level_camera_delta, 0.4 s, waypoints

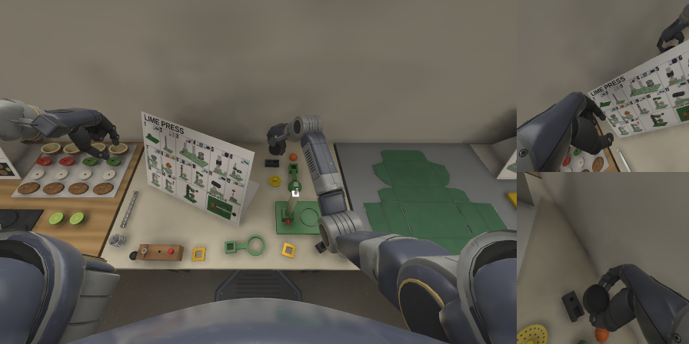R 75 608 502, 0 100 1, -50 -1 87, 51, tips 15 12 125, 24 79 125, 6 77 126, -10 42 56, -22 41 51. L -363 364 297, 0 100 0, -17 0 -98, 15, tips 15 -25 124, 15 -68 125, 7 -43 74, -10 -40 66, -21 -39 60. Base. Head 0 58. Camera 701, 0 85 53, 100 0 0

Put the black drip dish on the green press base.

R501444455499500500485t501519498i499490499m500492498r500500500l501500500 L500500500500500500499t500499500i500500500m500500500r500500500l500500500 B500500500
